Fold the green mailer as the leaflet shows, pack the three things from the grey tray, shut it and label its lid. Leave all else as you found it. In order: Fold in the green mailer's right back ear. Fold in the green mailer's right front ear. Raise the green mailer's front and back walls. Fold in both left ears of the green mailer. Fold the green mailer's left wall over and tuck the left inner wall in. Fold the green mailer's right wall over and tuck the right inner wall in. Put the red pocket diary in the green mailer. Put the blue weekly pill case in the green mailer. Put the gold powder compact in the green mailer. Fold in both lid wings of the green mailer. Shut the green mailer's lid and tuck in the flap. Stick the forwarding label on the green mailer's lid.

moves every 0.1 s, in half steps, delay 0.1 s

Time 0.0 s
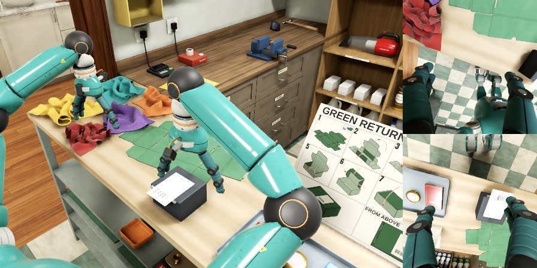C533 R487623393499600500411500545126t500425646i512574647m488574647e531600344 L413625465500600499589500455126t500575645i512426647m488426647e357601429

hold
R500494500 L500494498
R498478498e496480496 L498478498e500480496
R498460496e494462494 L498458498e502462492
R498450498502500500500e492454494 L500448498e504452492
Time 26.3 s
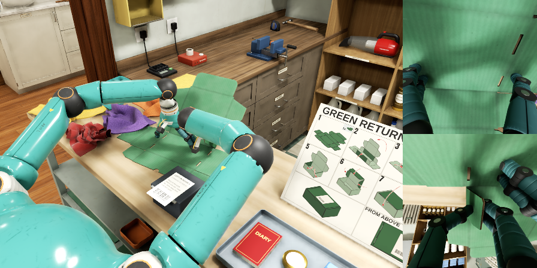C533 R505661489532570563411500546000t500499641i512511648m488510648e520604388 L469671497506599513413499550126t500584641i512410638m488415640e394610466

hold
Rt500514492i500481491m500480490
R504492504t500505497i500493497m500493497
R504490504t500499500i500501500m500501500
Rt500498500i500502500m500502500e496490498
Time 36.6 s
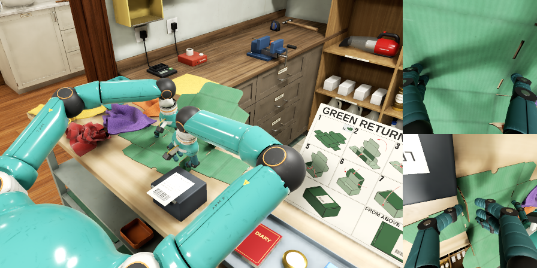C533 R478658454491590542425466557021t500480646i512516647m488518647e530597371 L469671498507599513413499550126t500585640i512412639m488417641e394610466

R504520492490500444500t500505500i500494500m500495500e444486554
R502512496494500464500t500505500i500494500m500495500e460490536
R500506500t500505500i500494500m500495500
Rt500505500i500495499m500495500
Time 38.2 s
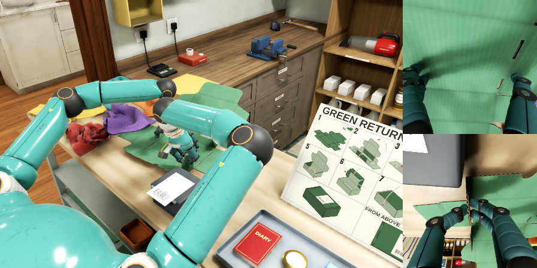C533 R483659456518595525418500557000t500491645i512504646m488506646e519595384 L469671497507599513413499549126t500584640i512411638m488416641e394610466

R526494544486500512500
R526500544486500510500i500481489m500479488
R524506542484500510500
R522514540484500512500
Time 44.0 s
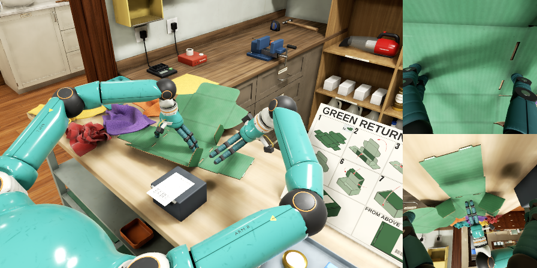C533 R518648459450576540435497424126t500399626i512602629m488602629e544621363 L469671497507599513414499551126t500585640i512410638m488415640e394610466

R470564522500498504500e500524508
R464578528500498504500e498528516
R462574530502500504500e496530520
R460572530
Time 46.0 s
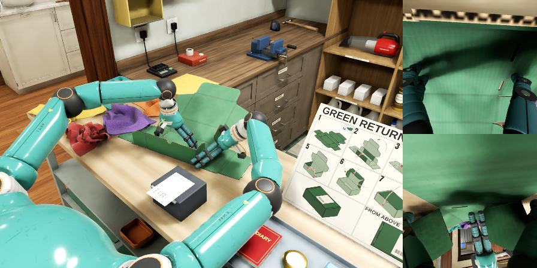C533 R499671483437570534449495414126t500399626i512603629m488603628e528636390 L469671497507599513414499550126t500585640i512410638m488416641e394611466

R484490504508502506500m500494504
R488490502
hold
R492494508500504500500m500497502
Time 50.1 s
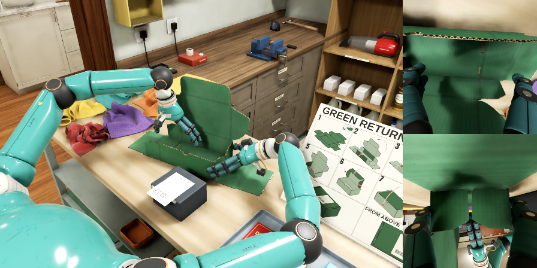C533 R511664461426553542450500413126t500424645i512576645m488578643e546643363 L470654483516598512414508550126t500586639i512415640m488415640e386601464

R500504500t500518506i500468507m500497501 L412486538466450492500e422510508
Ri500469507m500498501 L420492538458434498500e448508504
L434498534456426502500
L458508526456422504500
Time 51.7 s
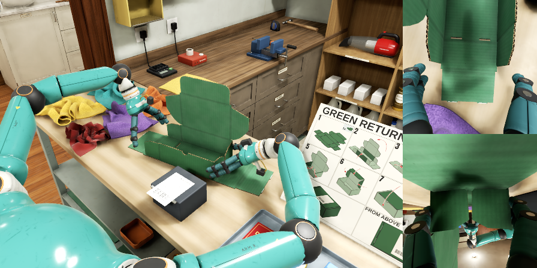C533 R511664461426553542450500413126t500424644i512576645m488578643e546643363 L447660498538590478450500413126t500586639i512415640m488415640e362609469

Rt500511504i500481505m500492503 L538522486484494484500
Rt500516505i500477506m500488505 L536520486484494484500
Rt500515505 L522512490490496490500
Rt500512504i500481505m500492503
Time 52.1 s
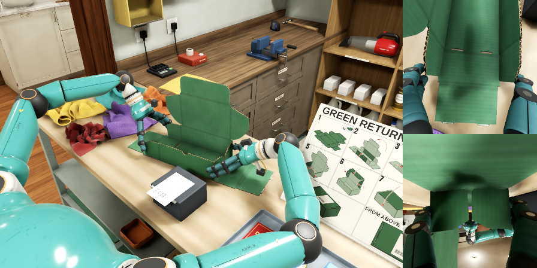C533 R511664461426553542450500413126t500423644i512576645m488577644e546643363 L454664495549582471453496412126t500586639i512415640m488415640e363614470

Rt500509504i500484505m500495502 L502500500500500498500
Rt500507503i500488504m500497501
Rt500506503i500492503m500501500 Lt500498501i500502502m500503503
Rt500505503i500493503m500502500 Li500510507m500511507
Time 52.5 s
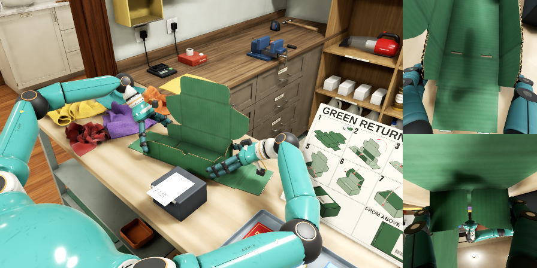C533 R511664461426553542450500413126t500422644i512575645m488576644e546643363 L455664495550581470454496411126t500586639i512415640m488415640e363615471

Rt500505502i500494502 L502500500500500498500t500499501m500512506
Rt500508503i500490504m500496502 L502498500498500496500i500512505m500515504
Rt500511504i500486504m500490503 L502498498i500503501m500513501
Rt500511504i500485504m500488504 L502500498498500498500i500499499m500512500
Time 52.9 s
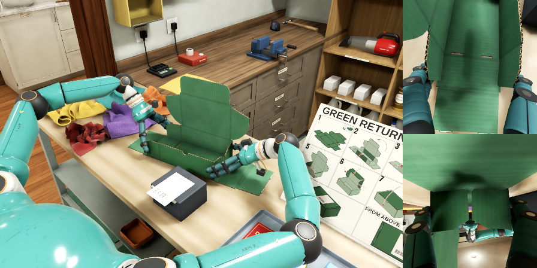C533 R511664461426553542450500413126t500422644i512577645m488579644e546643363 L455664495552580469454496411126t500586640i512424646m488428646e363615471

Rt500512505i500484505m500489504 L502498498498500498500t500496502i500502501m500499500
Ri500487505 L502498500498500496500t500485507i500512504m500505503
Rt500509504i500490504m500495502 L502498500t500475509i500522506m500515504
Rt500508503i500492503m500498501 L502498498498500498500t500470508i500526505m500527504
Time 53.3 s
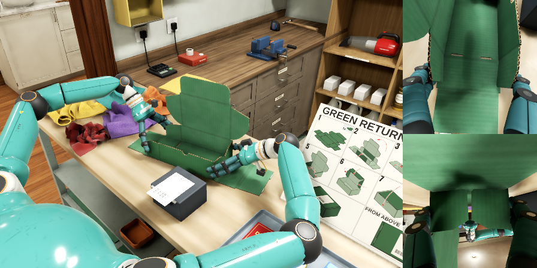C533 R511664461426553542450500413126t500422644i512576645m488576645e546643363 L456663494553578468454496411126t500581642i512429647m488433647e362616471

Rt500506503i500493502m500501500 L502498498498500498500i500521503m500524502
Rt500505502i500494502m500501500 Lt500478504i500523499m500519498
Rt500508503i500490503m500496502 L502500500500500496500t500482502i500520497m500512497
Rt500512504i500487504m500489504 L504500498498500496500t500481498i500523494m500515495
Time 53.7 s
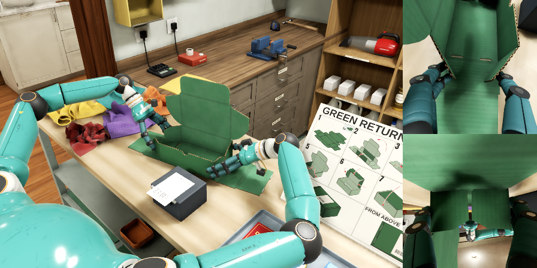C533 R511664461426553542450500413126t500422644i512577645m488579644e546643363 L456663494554577468454495411080t500553650i512452651m488461650e362616471

Rt500514505i500485505m500486505 L504500498t500479493i500519494m500514495
Rt500514505i500484505m500486505 L506500498500502498500t500481491i500518494m500515495
Rt500512505i500488504m500490504 L506500496500502496500t500476491i500521495m500520496
Rt500510504i500490504m500494503 L506500498t500487496i500515498m500515499
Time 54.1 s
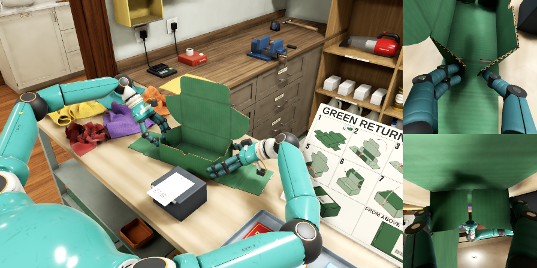C533 R511664461426553542450500413126t500423644i512576645m488576645e546643363 L457663494556576467453496412036t500529646i512475645m488478644e362617471

Rt500508503i500493503m500497501 L504500498498500498500t500509501i500492502m500493503
Rt500507503i500494503m500498501 L506500498498500496500t500518503i500479503m500475504
Rt500509503i500490503m500494502 L506500498t500517503i500478503m500475503
Rt500511504i500487504m500489504 L504502498500502498500i500487501
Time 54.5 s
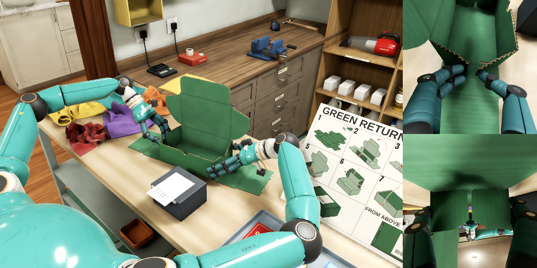C533 R511664461426553542450500413126t500422644i512577645m488578644e546643363 L458663493558574466453496412033t500528644i512477645m488479646e362618471

Ri500488504 L504502496500502498500
Rt500512505i500487504m500487504 Lt500489500i500520499m500523499
Rt500514505i500486504m500486505 Lm500523499
Rt500512505i500489504m500489504 L502500500t500499500i500510500m500512500
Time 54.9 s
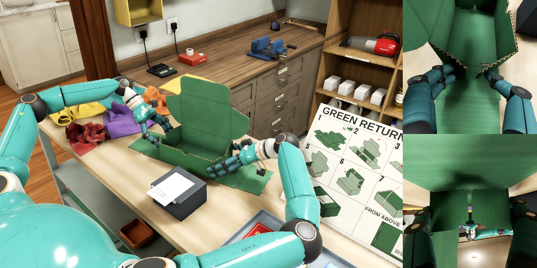C533 R511664461426553542450500413126t500422644i512576645m488576645e546643363 L458663493558573465452497412050t500534645i512467647m488469647e361618471

Rt500510504i500492503m500495502 Lt500509500i500486500m500482500
Rt500508503i500494502m500498501
Rt500507503m500500501 Lt500507500
Rt500506503i500493503m500501500 L506500498500500498500i500494500
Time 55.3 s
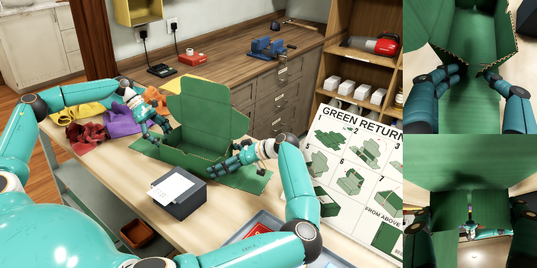C533 R511664461426553542450500413126t500422644i512576645m488577644e546643363 L458663493558573465452497412050t500536645i512468647m488469647e362618471

Rt500509504i500489504m500493503 L518502490500504492500t500490500i500519500m500522499
Rt500514505i500486505m500487505 L530502480498506486500t500492500i500516500m500520500
Rt500513505m500486505 L538502476498506486500t500503500i500496499m500495499
L540502476496504490500
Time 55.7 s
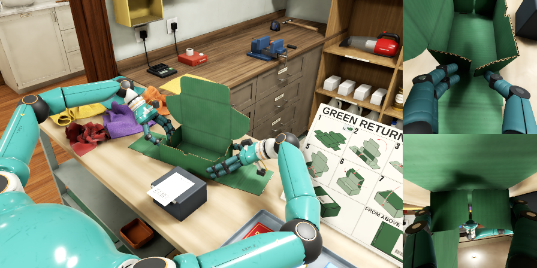C533 R511664461426553542450500413126t500423644i512576645m488577644e546643363 L461663491562570464450499413040t500533646i512474647m488478647e362620472

L540500476496502492500e516524506
L538500478496500492500e512530506
L538502478496500490500m500497500e514520504
Rt500512504i500490503m500490503 L534502480496500492500e516512504
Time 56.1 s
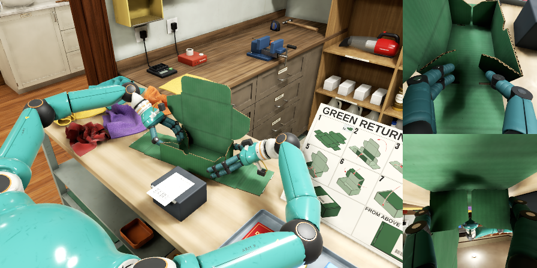C533 R511664461426553542450500413126t500422644i512576645m488576645e546643363 L469663486565565461449500414058t500538645i512464646m488463646e365624473

Rt500510504i500492503m500494502 L520502490
Rt500508503i500494502m500498501 L506502496498500498500
Rt500507503m500500501
Rt500506503i500493503m500499500
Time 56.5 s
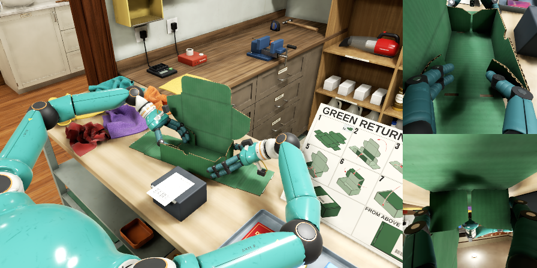C533 R511664461426553542450500413126t500422644i512576645m488577644e546643363 L473663484568561460449500414059t500539645i512463646m488462646e367626473

Rt500510504i500490504m500492503
Rt500514506i500486505m500486505 L502500500
Rt500508503i500493502m500493503 L492500506502500504500t500483498i500516499m500517499
Rt500501500i500499500m500501500 L470500520504500508500t500473495i500524497m500525497
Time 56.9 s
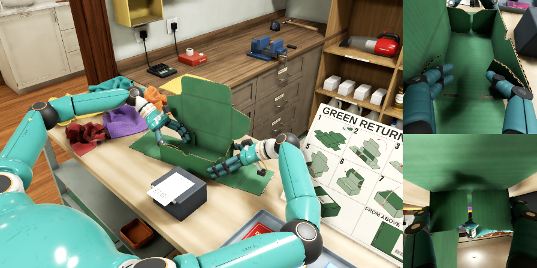C533 R511664461426553542450500413126t500422644i512576645m488578644e546643363 L474663483568561459449500414059t500539645i512463646m488462646e367626473

Rt500498499i500502499m500504498 L450500530506500512500t500473494i500523496m500525496
Rt500497498i500503498m500505497 L444498534508500512500i500514497m500515496
Ri500502499m500502499 L438496538514500518500t500495499i500505499m500505499
L426494544526504528500t500513505i500490503m500490503e482460490
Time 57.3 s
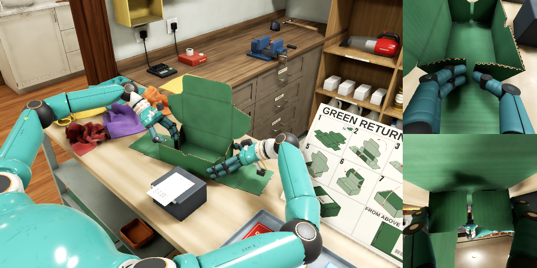C533 R511664461426553542450500413126t500418642i512579643m488582642e546643363 L465663489563567462449500414006t500510640i512487643m488487643e363624473

Rt500502501m500498501 L420488544546512530500t500517506i500486504m500486504e478444486
Rt500503502 L426480538566524522500t500514504
Rm500496502 L434474532580536510500
Rt500504502 L442474526580544502500
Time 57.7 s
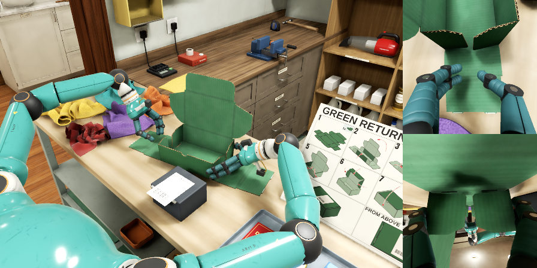C533 R511664461426553542450500413126t500416640i512581643m488585640e546643363 L449661498547587483440518422030t500524645i512477646m488477646e356615470

Rt500508504i500496502m500494503 L446478526574554492500
Rt500513505i500492503m500490504 L448486532558564480500
Rt500515506i500490504m500488505 L452508532538566474500
Rt500512505i500490504 L464540530520562472500
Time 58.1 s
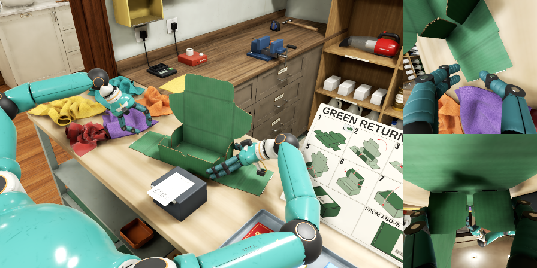C533 R511664461426553542450500413126t500420642i512579643m488582641e546643363 L437656505553584511421553470035t500526646i512475647m488475647e339614464

Rt500509504i500489504m500492504 L478552522508544478500
Rt500507503i500490504m500495503 L492542510504522488500
Rt500506503i500493503m500496502 L500526502
Rt500503501i500496502m500498501 L502520498
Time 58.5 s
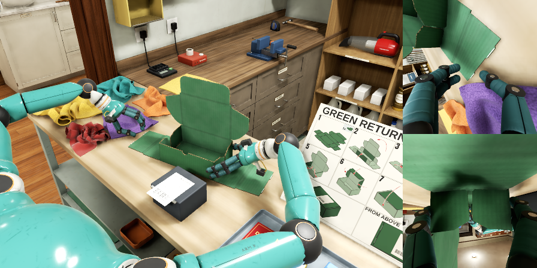C533 R511664461426553542450500413126t500424644i512577644m488578644e546643363 L432664510567574499426567501035t500526646i512475647m488475647e333621463

Rt500501500i500498501m500500499 L500520498
Rt500501500m500502499 Lt500504501
Rt500499499i500499500 Lt500507502
Ri500499500m500501500 L504510500t500509503
